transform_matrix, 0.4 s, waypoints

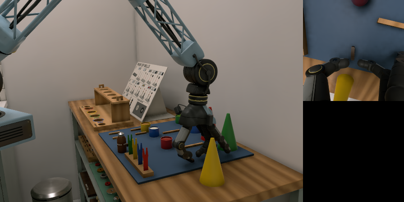R 499 -487 27, -8 4 -100, 94 -34 -9, 20, tips 0 -23 158, 30 123 159, 0 21 160, -30 125 157. Base. Camera -261 -901 411, 78 59 -22, 60 -80 -4
matrix: 0.340 0.937 -0.082 0.499 0.940 -0.338 0.037 -0.487 0.007 -0.090 -0.996 0.027; gripper: 0.020; thumb: 0.000 -0.023 0.158; index: 0.030 0.123 0.159; middle: 0.000 0.021 0.160; ring: -0.030 0.125 0.157
base: 0.000 0.000 0.000

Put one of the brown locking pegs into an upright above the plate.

matrix: 0.339 0.937 -0.079 0.498 0.941 -0.337 0.034 -0.486 0.005 -0.086 -0.996 0.015; gripper: 0.021; thumb: 0.000 -0.024 0.158; index: 0.030 0.126 0.156
